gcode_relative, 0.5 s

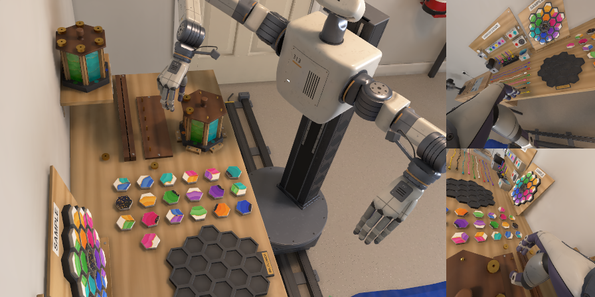R 507 -204 191, 5 9 -100, 94 34 8, 43, tips 15 18 125, 24 76 126, 6 76 125, -10 41 66, -21 39 59. L 429 499 308, 0 0 -100, -100 0 0, 96, tips 15 12 123, 21 -106 124, 4 -106 125, -13 -107 122, -28 -104 102. Base. Camera 1175 665 1197, -49 -46 -74, -76 64 11

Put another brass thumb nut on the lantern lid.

T1 G91 G1 X32.5 Y15.0 Z-37.7 A-3.9 B-0.8 C39.9 S34.9
T1 M100 (thumb) 0.0 2.8 0.0
T1 M100 (index) 0.0 -5.9 -0.1
T1 M100 (middle) 0.0 -6.8 0.0
